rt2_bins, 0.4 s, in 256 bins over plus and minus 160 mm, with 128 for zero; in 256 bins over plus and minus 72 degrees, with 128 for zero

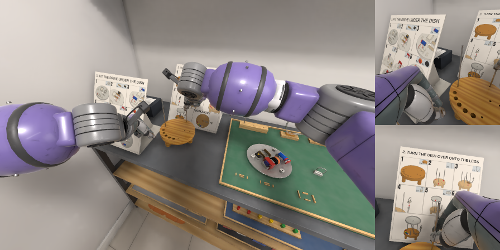R 648 0 148, 29 33 -90, 81 -59 5, 0, tips 15 39 125, 16 53 126, 6 44 65, -10 42 57. L 512 129 118, 27 -42 -87, -84 -55 0, 0, tips 15 -38 124, 16 -55 125, 6 -43 74, -10 -40 66. Base. Head 0 39. Camera 186 0 425, 78 0 -63, 0 -100 0

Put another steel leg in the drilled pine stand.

0 128 128 123 128 126 127 255 128 128 128 128 128 128 128 128 128 128 128 128 128 128 128 128 128 128 255 128 128 128 128 128 128 128 128 128 128 128 128 128 128 128 128 128
